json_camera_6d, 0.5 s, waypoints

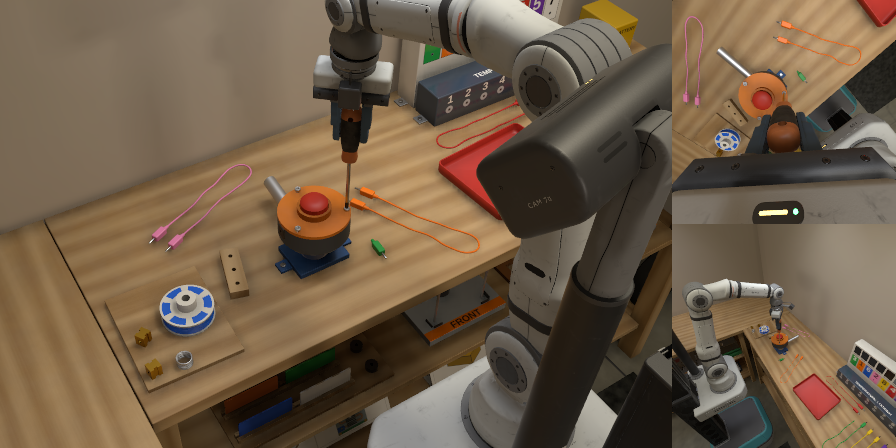R 23 -141 1268, -2 70 71, 99 13 -9, 31. Base. Camera 1920, 2 -71 -71
{"arm": {"position": [0.023, -0.141, 1.268], "rotation": [0.154, -0.702, 0.695, 0.988, 0.126, -0.091], "gripper": 0.031}, "base": [0.000, 0.000, 0.000]}

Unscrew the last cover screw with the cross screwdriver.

{"arm": {"position": [0.025, -0.143, 1.263], "rotation": [0.878, -0.323, 0.352, 0.477, 0.635, -0.608], "gripper": 0.022}, "base": [0.000, 0.000, 0.000]}
